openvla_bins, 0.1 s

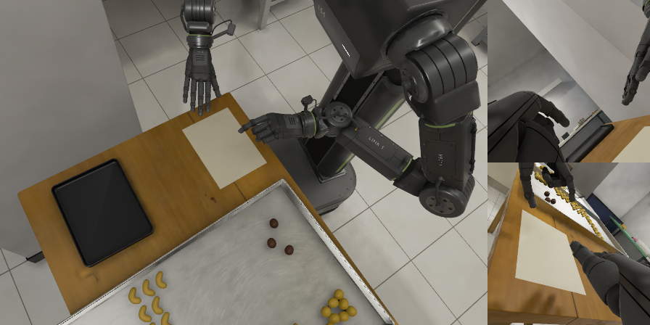R -102 -185 944, -9 57 82, 4 82 -57, 23, tips 47 87 63, 22 118 84, 4 127 89, -15 122 82, -34 103 72. L 19 -67 861, -81 38 44, 54 21 82, 43, tips 13 -1 105, 13 -77 105, 5 -37 62, -8 -34 56, -18 -33 50. Base. Camera 1610, 11 -40 -91

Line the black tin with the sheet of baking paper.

133 143 130 124 126 122 73 128 128 128 128 128 128 128 128 128 128 128 128 128 128 128 136 122 140 128 130 127 114 128 134 127 128 123 127 127 128 129 128 128 128 128 128 128 128 128 128
